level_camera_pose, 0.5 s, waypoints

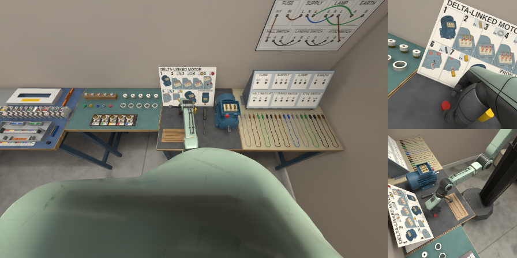R -105 867 642, -25 97 2, 9 1 100, 21, tips 20 28 149, 20 84 150, 8 53 89, -13 49 79. Base. Camera 914, 0 88 48, 100 0 0
R474717411475597502509501600021t500500500i500500500m500500500r500500500 B500500500

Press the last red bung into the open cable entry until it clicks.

R473719410475597502509500600022i500500499r500500499 B499500500
